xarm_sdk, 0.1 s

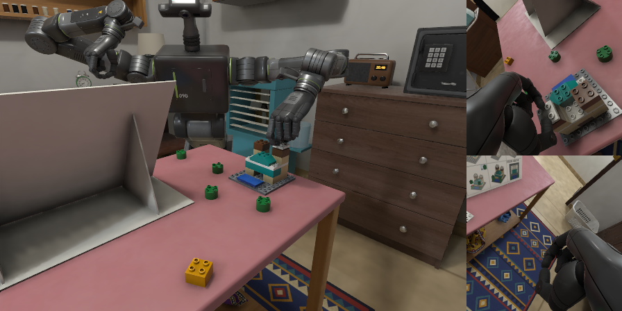R 357 -240 233, 0 0 -100, 87 -50 0, 0, tips 18 39 105, 20 54 107, 7 45 65, -10 42 58, -22 41 52. L 579 303 96, 0 0 -100, -69 72 0, 8, tips 18 -31 106, 18 -62 108, 6 -45 63, -10 -43 56, -21 -41 51. Base. Camera 1223 197 317, -93 -3 -36, -3 100 0
right.set_servo_cartesian([356.6, -239.6, 233.3, -179.8, 0.1, 60.0])
right.set_gripper_position(0)
right.move_thumb(17.5, 39.4, 104.6)
right.move_index(19.8, 54.2, 106.9)
right.move_middle(6.7, 44.6, 64.6)
right.move_ring(-10.2, 42.4, 57.6)
right.move_little(-21.8, 41.2, 52.3)
left.set_servo_cartesian([579.0, 302.7, 96.0, -179.8, 0.1, -136.3])
left.set_gripper_position(68)
left.move_thumb(18.0, -30.8, 106.4)
left.move_index(18.1, -62.3, 107.7)
left.move_middle(6.2, -44.5, 63.4)
left.move_ring(-9.9, -43.1, 56.4)
left.move_little(-21.4, -41.2, 51.5)
base.move(0.0, 0.0, 0.0)

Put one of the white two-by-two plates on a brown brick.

right.set_servo_cartesian([356.6, -239.5, 233.6, -179.8, 0.1, 60.0])
right.move_thumb(20.1, 55.9, 94.5)
right.move_index(22.9, 38.8, 96.7)
right.move_middle(6.7, 44.1, 66.2)
right.move_ring(-10.2, 41.8, 58.0)
right.move_little(-21.3, 40.7, 52.8)
left.set_servo_cartesian([578.7, 303.0, 90.9, -180.0, 0.0, -136.3])
left.set_gripper_position(0)
left.move_thumb(17.9, -39.8, 102.4)
left.move_index(19.8, -52.8, 103.2)
left.move_middle(6.2, -45.0, 62.8)
left.move_ring(-10.3, -43.2, 55.9)
left.move_little(-21.5, -41.7, 51.0)
